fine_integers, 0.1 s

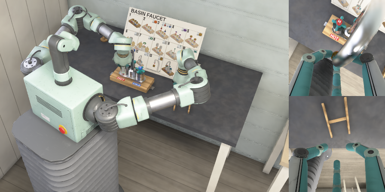R 540 -262 979, 0 0 -100, -33 -95 0, 50, tips 0 -32 146, 29 17 146, -29 17 146. L 477 68 1027, 31 26 -92, 91 -36 20, 24, tips 0 20 146, 17 -10 145, -17 -10 146. Base. Camera -599 -828 2205, 58 40 -71, 60 -80 3
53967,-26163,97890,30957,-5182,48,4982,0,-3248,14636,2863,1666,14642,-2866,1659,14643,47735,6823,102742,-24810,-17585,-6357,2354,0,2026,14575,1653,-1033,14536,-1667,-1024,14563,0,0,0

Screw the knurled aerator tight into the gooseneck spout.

53983,-26144,97888,30962,-5182,45,5020,0,-3266,14639,2896,1682,14650,-2892,1684,14651,47893,6667,102815,-19010,-22511,-5835,857,0,1626,14475,1153,-733,14336,-1167,-724,14363,26,-3,0
